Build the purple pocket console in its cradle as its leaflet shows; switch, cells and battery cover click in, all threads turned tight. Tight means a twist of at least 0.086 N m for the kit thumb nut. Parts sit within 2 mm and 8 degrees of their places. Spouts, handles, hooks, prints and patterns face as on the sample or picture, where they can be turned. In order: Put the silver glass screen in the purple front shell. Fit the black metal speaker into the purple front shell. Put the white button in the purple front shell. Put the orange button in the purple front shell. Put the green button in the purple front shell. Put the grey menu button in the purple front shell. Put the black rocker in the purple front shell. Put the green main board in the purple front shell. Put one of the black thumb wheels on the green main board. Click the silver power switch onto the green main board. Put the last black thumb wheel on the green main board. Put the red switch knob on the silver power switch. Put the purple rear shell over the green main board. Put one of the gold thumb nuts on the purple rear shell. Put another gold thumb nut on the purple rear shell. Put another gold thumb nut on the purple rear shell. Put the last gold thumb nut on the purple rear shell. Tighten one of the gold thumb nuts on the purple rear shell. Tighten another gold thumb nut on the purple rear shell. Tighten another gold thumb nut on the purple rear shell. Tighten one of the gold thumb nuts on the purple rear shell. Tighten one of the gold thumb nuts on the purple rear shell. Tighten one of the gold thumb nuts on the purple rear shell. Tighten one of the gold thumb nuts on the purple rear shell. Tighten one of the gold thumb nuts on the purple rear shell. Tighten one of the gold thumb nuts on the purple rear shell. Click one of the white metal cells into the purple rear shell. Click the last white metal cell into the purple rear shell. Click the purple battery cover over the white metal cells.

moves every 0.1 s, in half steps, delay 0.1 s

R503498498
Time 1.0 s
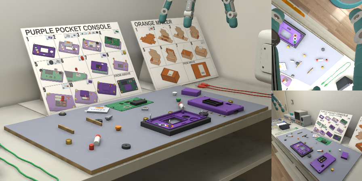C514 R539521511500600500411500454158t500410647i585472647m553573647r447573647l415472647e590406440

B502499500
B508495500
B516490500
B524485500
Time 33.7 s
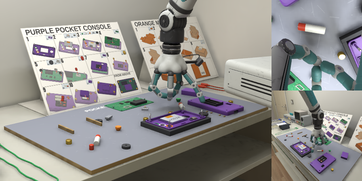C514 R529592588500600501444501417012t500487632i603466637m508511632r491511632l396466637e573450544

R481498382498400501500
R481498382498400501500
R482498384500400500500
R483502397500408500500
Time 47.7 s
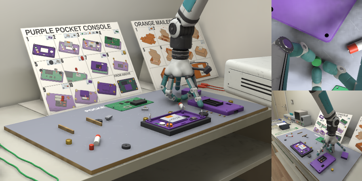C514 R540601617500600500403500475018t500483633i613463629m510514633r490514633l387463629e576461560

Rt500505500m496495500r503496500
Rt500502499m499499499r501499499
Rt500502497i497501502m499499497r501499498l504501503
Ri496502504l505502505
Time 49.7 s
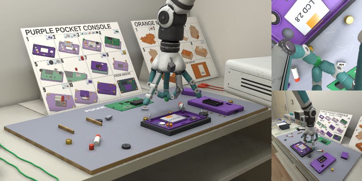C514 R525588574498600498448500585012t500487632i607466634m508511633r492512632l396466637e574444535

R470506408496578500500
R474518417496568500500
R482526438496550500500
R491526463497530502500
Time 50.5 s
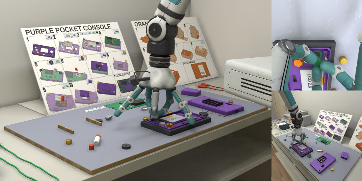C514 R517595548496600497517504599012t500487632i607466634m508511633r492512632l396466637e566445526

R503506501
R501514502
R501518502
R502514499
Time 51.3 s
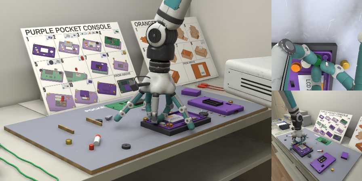C514 R517599548496600497516504599012t500487632i607466634m508511633r491511632l396466637e564447527

Rt500501500r501499500
Rt500501500m499500500r500499500
R503496501t500499500m500501500r500501500
R503492501m501501500r499501500
R502488499t500498500r499502500
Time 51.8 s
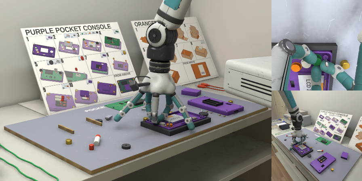C514 R517598548496600497516504599012t500487633i607466634m508511633r491511633l396466637e564447527

R503484498t500498500i502499498m501501500l496499497
R503482498i504498496r500501500l494498495
R503484501m500501500l493498494
R503490501l494498495
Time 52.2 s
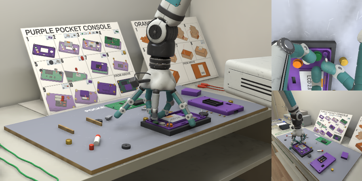C514 R517596548496600497516504599015t500484632i608465634m509512633r490513633l394466635e566445526

hold
Ri504499496
hold
R502498499
R497494499500502500500t500496500m502503500r498503500
R492486503t500493500m504506500r496506500
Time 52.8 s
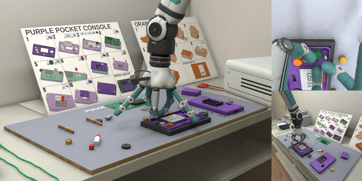C514 R517595549496600497516504599016t500484632i608465633m509513633r490513633l388464629e566445526

R471480514500506500500t500492500m505507500r495507500
R440478526502514499500
R415484534502520496500
R396490541502522496500m501501500
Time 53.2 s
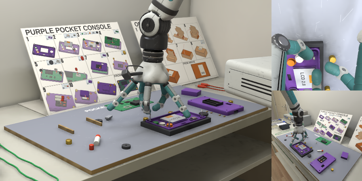C514 R510591551497600497522503597031t500476632i608465633m513519633r486519632l388464630e565446526

R394502543502522496500
R406512538503520498500
R433518528502516499500
R463518516501510502500
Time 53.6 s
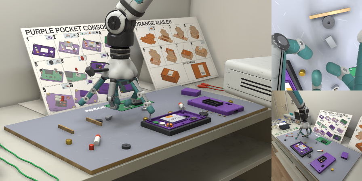C514 R490591559500600499536501593033t500475632i608465633m514520633r485520633l388464630e553457530

R485514507501504502500
R496506500
hold
hold
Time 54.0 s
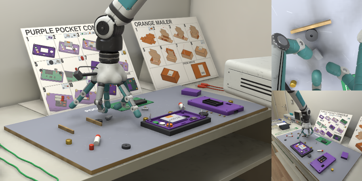C514 R482595563500600500542500591033t500475632i608465633m514520633r485520633l388464630e549462531

hold
R503504501
R503510501500498500500
R503516501
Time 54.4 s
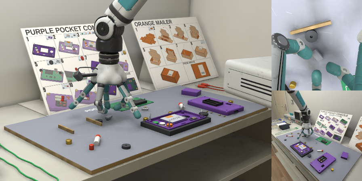C514 R482596563500600500542500591033t500475632i608465633m514520633r485520633l388464630e549462531

R503518501
R503516498
R503512498
hold
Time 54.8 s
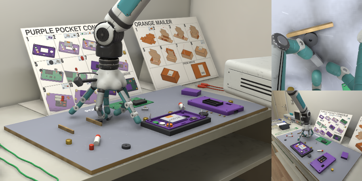C514 R482600563500600500541500591033t500475632i608465633m514520633r485520633l388464630e547465532

hold
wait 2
Rt500502500i505498496m499498500r501499500
Rt500505500m497496500r503496500
Rm497496500
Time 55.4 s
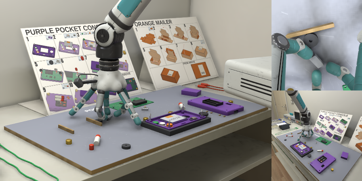C514 R482601563500600500541500591033t500476632i609465633m514520633r485520633l388464630e547465532

Rt500504500m497496500r503496500
Rt500504500m497496500r503496500
Rt500504500m497496500r503496500
Rt500500499i500500501m499499499r501499499
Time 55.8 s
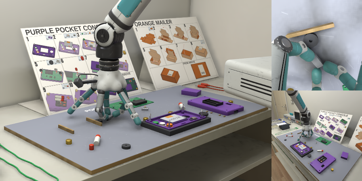C514 R482600563500600500541500591022t500481633i613463629m511515633r488516633l388464630e547465532

Rt500501498i496501504m499499498r501499498l503501503
Ri495502505l505501504
Ri496502504
Ri498501502
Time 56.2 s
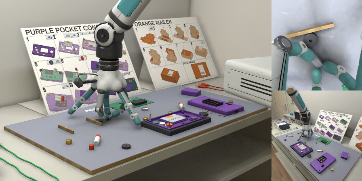C514 R482600563500600500541500591022t500481632i610464632m511515633r488515632l390464631e547465532

R504494500l504502503
R512486497
R533468493502504499500
R556452488503510498500
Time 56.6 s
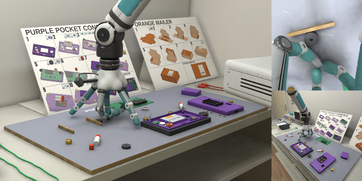C514 R483599563500600500541500591022t500481632i609465633m511515633r489516632l395466635e548464532

R584448480503516498500
R604456475505518497500
R615474473504520495500
R618488473504522495500
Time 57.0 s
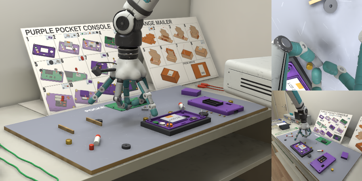C514 R499590559502600502550497587022t500481632i609465633m511515633r489516632l396466636e559451528

R618498473504524495500
R615506473507524496500
R603522476505522497500
R584536480503518498500
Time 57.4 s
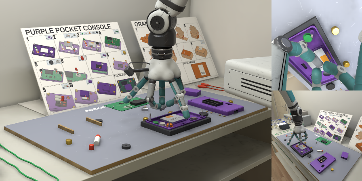C514 R525589553505600506564492576022t500481632i608465633m511515633r489516632l396466636e571441524

R555534489502512496500
R529522494501506497500
R512510497
hold
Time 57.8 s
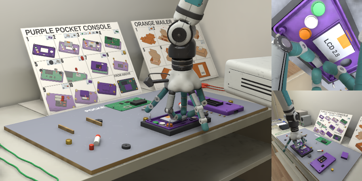C514 R537596550507600507571490570022t500481632i608465633m511515633r489516632l396466636e571442525

hold
R502498499
hold
R502504499
R503508501502498499500
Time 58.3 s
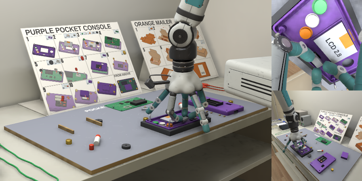C514 R538597550507600507571490570022t500481632i608465633m511515633r489516632l396466636e571442525

R503510501502496499500
R503508501
hold
R502500499
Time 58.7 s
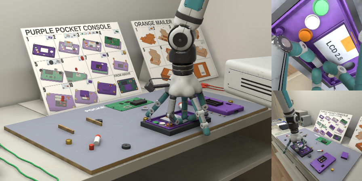C514 R538599550508599507570489571022t500481632i608465633m511515633r489515632l396466636e569443526

R502500499
hold
Rt500501500
Rt500501500
Rt500499500m500501500r500501500
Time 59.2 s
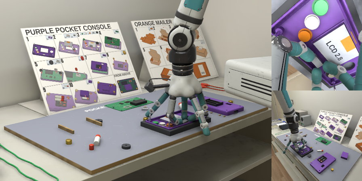C514 R538599550508599507570489571022t500481632i608465633m511515633r489515632l396466636e569443526

Rm501501500r499501500
hold
Rt500499500m501501500r499502501
hold
R502496499r499502501
R503492501r498502501
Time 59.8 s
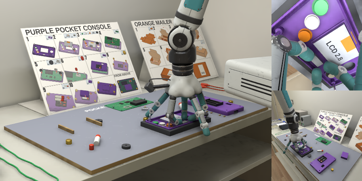C514 R538599550508599507570489571024t500479632i608465633m512516633r488516631l396466636e569443526

R504486500i501500499m501501500r499501501l498499499
R503482498i503499498l495498496
R502482499t500499500i503499497l494498495
R500486500i504499496l495498495
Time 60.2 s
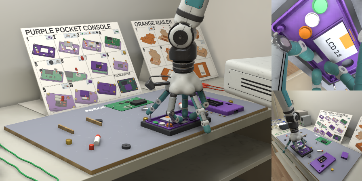C514 R538597550508599507570489571026t500479632i608465634m512517633r487518632l394466635e571442525

Ri503499497l496499496
hold
hold
R507490503498494501500t500496500m502503500r498503500l499499499
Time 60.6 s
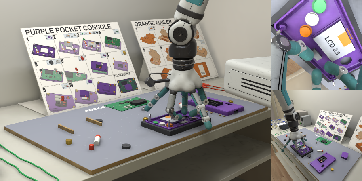C514 R538595550508599507570489571027t500478632i612464630m513517633r487518633l388464630e572441524

R511480510498484501500m503504500
R520474525496464500500
R531474537493444500500m501502500
R535482544493434500500t500499500
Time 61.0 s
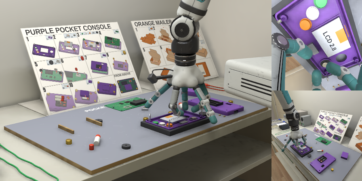C514 R539592553507600507559491580034t500475632i612464630m515520633r485520633l387463629e576439524

R536492546493430500500
R536498546494430501500
R536500546494430501500
R535500544496428500500
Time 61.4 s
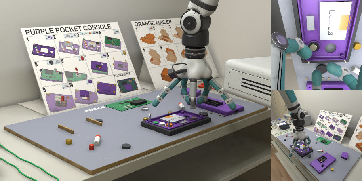C514 R547590563503600503513496599035t500474632i612464630m515521633r485521633l387463629e582438528

R535506544497428502500
R536516546495428503500
R530522536497444502500
R517524520498466501500
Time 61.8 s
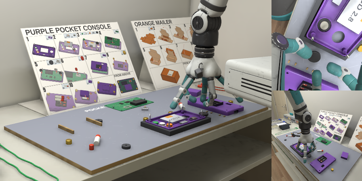C514 R554592573500600500461500592036t500474632i612464630m515521633r485521633l387463629e585439535

R507516507501486502500
R504506502
hold
hold
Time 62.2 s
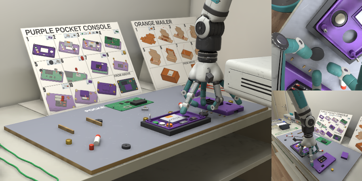C514 R556595576499600500447500585036t500474632i612464630m515521633r485521633l387463629e584442539

R502510499500498500500
R501520497
R502524499
R502520499
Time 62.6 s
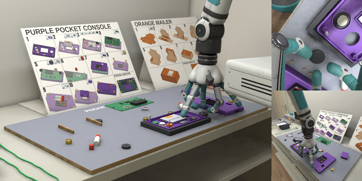C514 R556598576500600500446500584036t500474632i612464630m515521633r485521633l387463629e583443541

R502512499
hold
hold
hold
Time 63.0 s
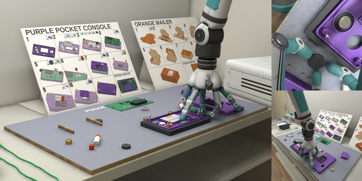C514 R556601576499600500446500584036t500474632i614464628m515521633r485521633l387463629e581445543

Rt500504500m498497500r502497500
Rt500505500m497496500r503496500
Rt500505500m497496500r503496500
Rt500504500m497496500r503496500
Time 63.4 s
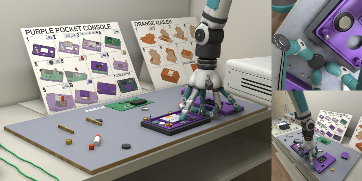C514 R556601576499600499447500585031t500477632i614464628m514519633r486519633l387463629e581445543

R503498498502500499500t500504500m497496500r503496500
Rt500499500m497496500r500500499
R502500499t500501499i498500502m499499499r501498498l501501501
R503502501t500502498i495501504l503501503
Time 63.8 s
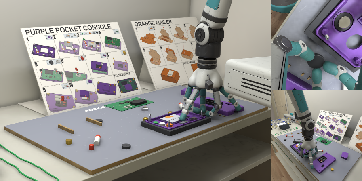C514 R556600575499600500447500585024t500479633i613464629m511515633r488516633l387463629e581445543

Ri494501505
Rl504501504
R502498499t500502499i494502505m500500499l505502504
R502492499l506502505
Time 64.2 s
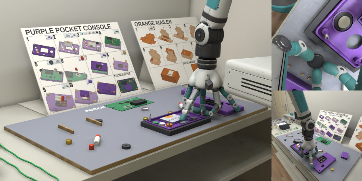C514 R556600576499600500447500585024t500479632i612464630m511515632r488517633l391464632e581445543

R502478499502496499500i494502505m499499499r501498499l506502505
R499460498502492499500i494501504l505502504
R487452491500476500500i495501504
R471458483498450504500
